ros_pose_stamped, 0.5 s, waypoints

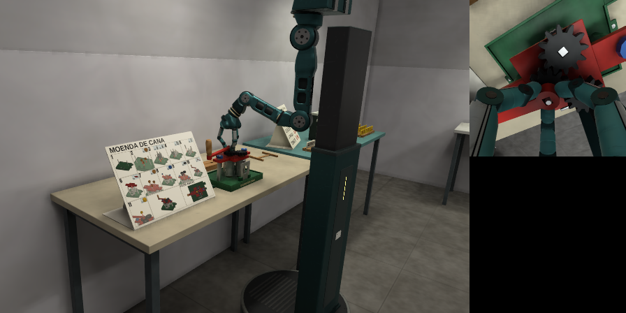R 358 123 172, 0 0 -100, -81 -59 0, 20, tips 0 -17 151, 16 9 150, -17 10 151. Base. Camera -721 1325 576, 63 -73 -27, -75 -66 4
pose: {position: {x: 0.3577, y: 0.1235, z: 0.1716}, orientation: {x: -0.891, y: 0.453, z: 0.000, w: 0.000}}
gripper: {position: 0.0201}
thumb: {thumb_x: 0.0000, thumb_y: -0.0175, thumb_z: 0.1511}
index: {index_x: 0.0161, index_y: 0.0093, index_z: 0.1503}
middle: {middle_x: -0.0165, middle_y: 0.0095, middle_z: 0.1512}
base: {forward: 0.0000, left: 0.0000, turn_left: 0.000}

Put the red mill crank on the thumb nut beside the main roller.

pose: {position: {x: 0.3578, y: 0.1237, z: 0.1641}, orientation: {x: -0.891, y: 0.453, z: 0.002, w: 0.004}}
gripper: {position: 0.0051}
thumb: {thumb_x: -0.0010, thumb_y: 0.0104, thumb_z: 0.1332}
index: {index_x: -0.0130, index_y: -0.0088, index_z: 0.1303}
middle: {middle_x: 0.0174, middle_y: -0.0144, middle_z: 0.1202}
base: {forward: 0.0001, left: 0.0000, turn_left: 0.000}
